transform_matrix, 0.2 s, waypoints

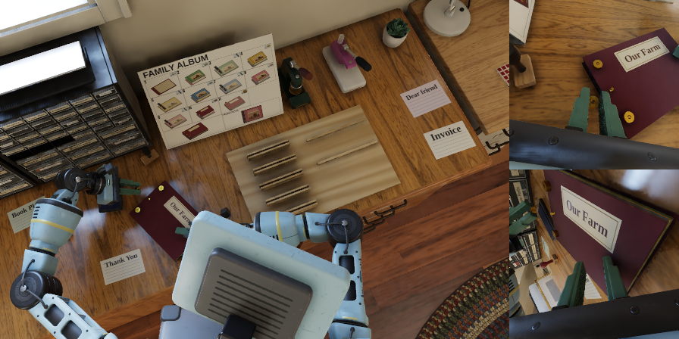R 453 170 50, 24 75 -61, -18 -59 -79, 24. L 595 319 65, 8 -70 -71, -99 -11 0, 14. Base. Camera 178 -44 1435, 32 -1 -95, -3 -100 0
right matrix: 0.953 -0.181 0.244 0.453 -0.304 -0.587 0.750 0.170 0.007 -0.789 -0.615 0.050; gripper: 0.024
left matrix: 0.079 -0.994 0.077 0.595 -0.705 -0.110 -0.701 0.319 0.705 0.002 -0.709 0.065; gripper: 0.014
base: 0.000 0.000 0.000

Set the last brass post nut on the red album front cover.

right matrix: 0.952 -0.185 0.243 0.453 -0.305 -0.592 0.746 0.171 0.006 -0.784 -0.620 0.044; gripper: 0.026
left matrix: 0.079 -0.994 0.075 0.596 -0.708 -0.109 -0.697 0.319 0.701 0.002 -0.713 0.065; gripper: 0.000
